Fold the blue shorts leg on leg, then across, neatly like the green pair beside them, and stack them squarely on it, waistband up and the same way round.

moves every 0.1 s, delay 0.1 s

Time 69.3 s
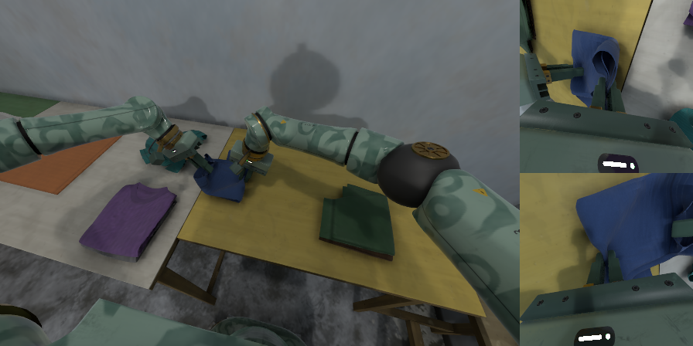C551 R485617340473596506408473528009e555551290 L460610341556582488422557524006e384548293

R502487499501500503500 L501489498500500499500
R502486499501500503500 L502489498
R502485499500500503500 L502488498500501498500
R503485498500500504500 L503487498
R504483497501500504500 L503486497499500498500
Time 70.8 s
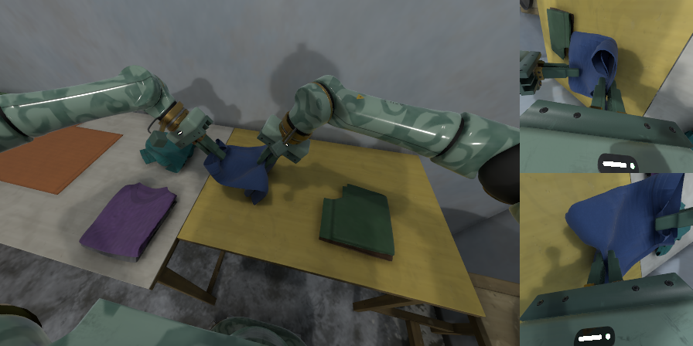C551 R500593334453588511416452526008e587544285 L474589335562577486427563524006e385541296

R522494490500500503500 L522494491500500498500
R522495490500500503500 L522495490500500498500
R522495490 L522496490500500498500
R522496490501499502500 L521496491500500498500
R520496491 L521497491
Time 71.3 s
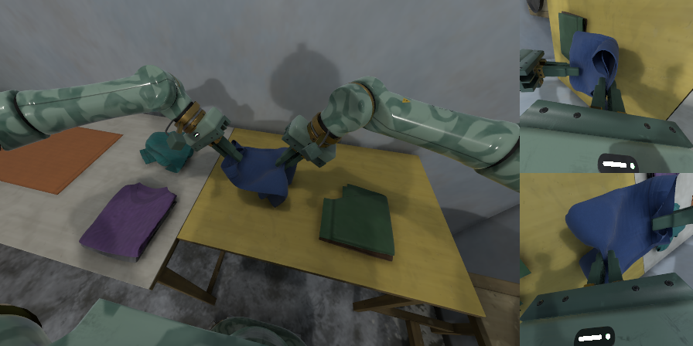C551 R513589329448585512419447526008e600544278 L487586330565575486429566524006e389542299

R519498491500500502500 L520498492499500499500
R518498492 L518498492499501498500
R516499493 L516498493
R514498493 L513499493500500499500
R508499496 L508499496
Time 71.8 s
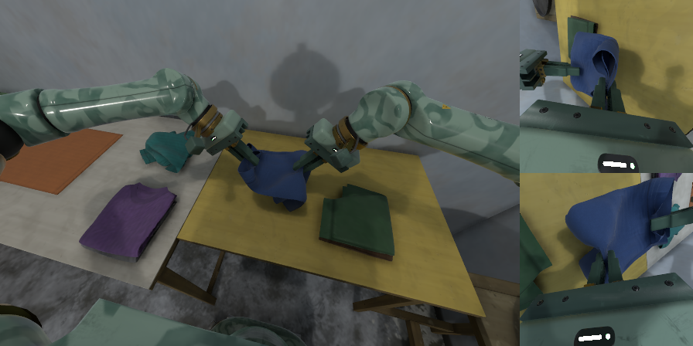C551 R522588325446583512421445526008e609545271 L496585326566573485430568523006e394542303

R503499498500500501500 L503499498
hold
hold
hold
hold
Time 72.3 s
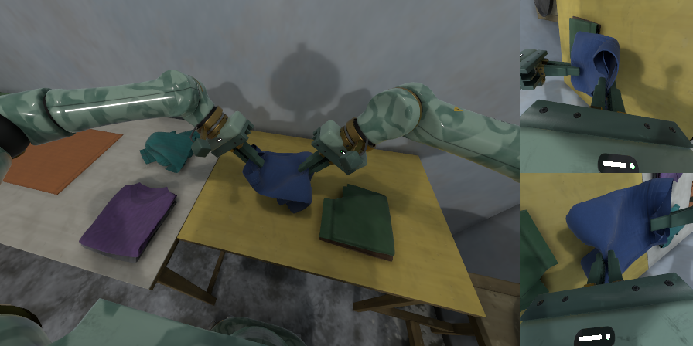C551 R525588324446583512421444526008e611545269 L499585325567573485431568523006e396542304

hold
hold
hold
hold
hold
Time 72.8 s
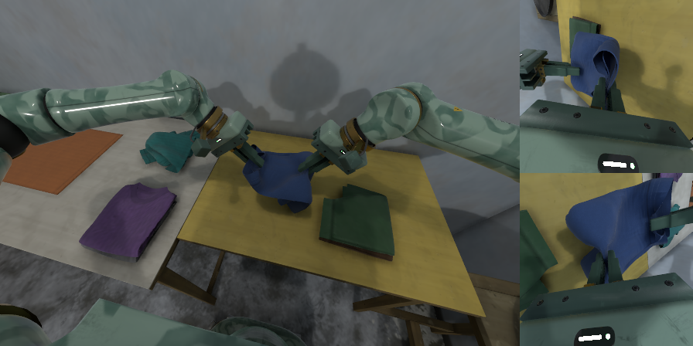C551 R525588324446583512421444526008e611545269 L499585325567573485431568523006e396542304

hold
hold
hold
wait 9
R502497498 L502497498
R505495496 L504495496
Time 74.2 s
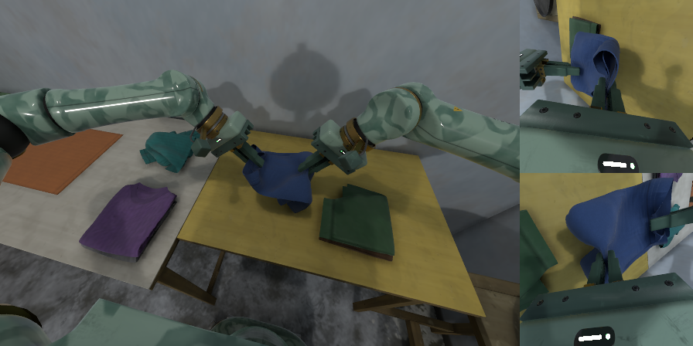C551 R525588324446583512421444526008e611545269 L499585325567573485430568523006e396542304

R507493494 L506493494
R507493494 L508493494500500499500e504494503
R508493493500500501500 L509493494
R509494493 L509494493500500499500
R510495493 L509494493
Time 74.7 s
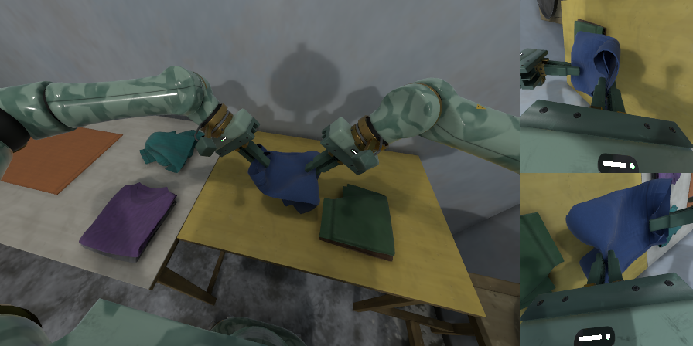C551 R529584321445583513421444526008e614543266 L503582322567573485431569523006e397540305

R511495493 L511495493500500499500
R512496493500500501500 L512497493
R513498493 L514498493500500499500
R514500493 L515499493
R516500493500500501500 L516500493500500499500
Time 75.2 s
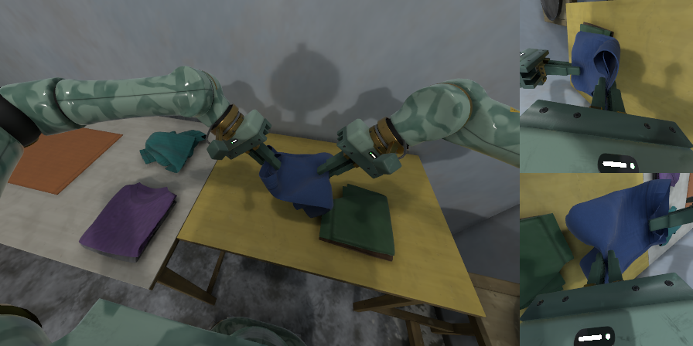C551 R535583318444582513422443526008e618543261 L510580319568572485432569523006e401539308

R517501493 L516501493
R518502493 L517502493500500499500
R518502493500500501500 L518502494
R518502494 L518503494500500499500
R518503494 L519503494
